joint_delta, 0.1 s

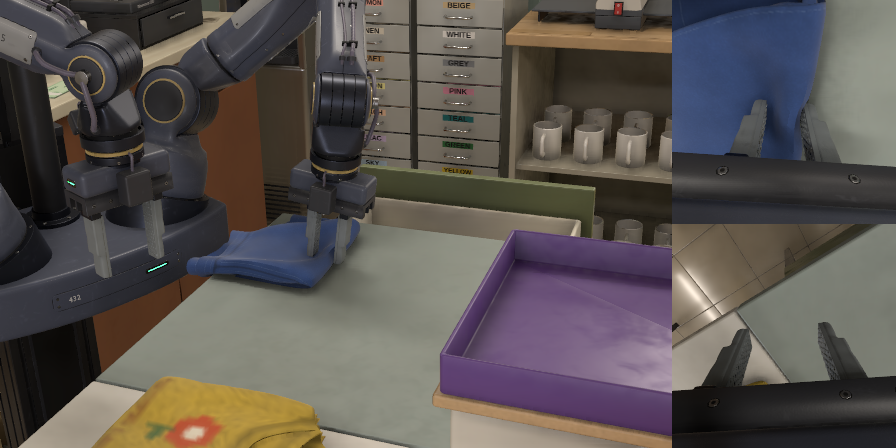R joints -13 23 9 100 -24 67 34, 432 -120 288, 0 0 -100, 1 100 0, 59. L joints 34 39 50 107 -48 68 -25, 413 196 178, -13 -6 -99, 90 41 -14, 30. Torso joints 467. Base. Camera 1351 -613 760, -69 61 -40, 68 74 -4

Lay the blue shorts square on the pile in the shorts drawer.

R500500500499500501500500 L500507497496504504497494 B500500500
